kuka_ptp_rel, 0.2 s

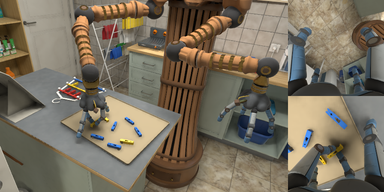R joints 49 88 -117 90 88 -63 136, 709 -348 34, 0 0 -100, -9 -100 0, 8, tips 0 -14 178, 124 0 174, 0 14 178, -123 0 174. L joints -41 71 92 116 -72 -97 16, 580 376 150, 0 0 -100, 0 -100 0, 195, tips 0 110 179, 110 0 179, 0 -110 179, -110 0 179. Torso joints 456. Base. Camera 1440 141 704, -83 -25 -50, -32 94 6

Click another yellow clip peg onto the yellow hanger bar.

R: PTP_REL {A1 1.67, A2 2.59, A3 0.03, A4 2.78, A5 1.50, A6 -0.01, A7 0.13}
R: GRIP(0.0)
R: SET_ring({ring_x 2.6, ring_y 0.0, ring_z 0.7})
L: PTP_REL {A1 0.02, A2 0.16, A3 -0.23, A4 0.09, A5 -0.25, A6 -0.15, A7 -0.06}
SET_torso({t1 -2.6})
